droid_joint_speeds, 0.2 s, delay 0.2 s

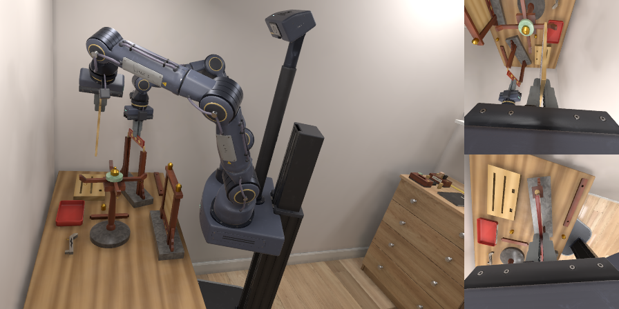R joints 0 33 19 85 -31 72 -103, 508 -157 288, 0 0 -100, -75 -66 0, 5. L joints 16 20 29 62 -4 87 -62, 525 210 502, 21 -46 -86, 93 36 3, 5. Torso joints 570. Base. Camera 169 1124 817, -6 -92 -39, -98 -2 20

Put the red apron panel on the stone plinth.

[0.01, 0.03, -0.01, 0.04, -0.02, -0.06, 0.02, 1.00, 0.00, 0.00, 0.00, 0.00, 0.00, 0.00, 0.00, 1.00, 0.000, 0.000, 0.000, 0.00]
